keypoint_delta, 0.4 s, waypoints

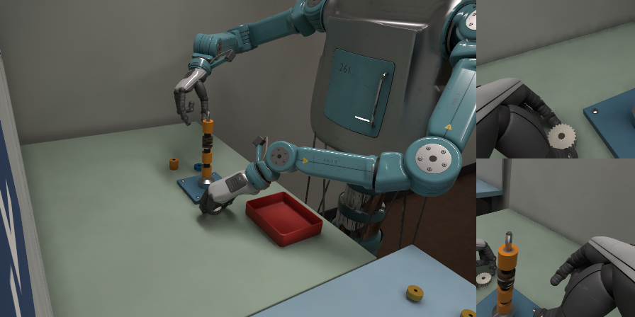R -92 343 951, 26 90 -35, -75 -4 -66, 22, tips 15 21 124, 15 72 125, 6 43 75. L -27 500 773, -26 86 43, 86 0 51, 20, tips 16 -22 124, 15 -71 125, 7 -44 63. Base. Camera 514, 3 43 90, 100 -6 0

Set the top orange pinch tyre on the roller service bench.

R520488468507492480490495487t500500500i499500500m500501500 L500501500512501507489501493t500509500i500493500m499500507 B500500500
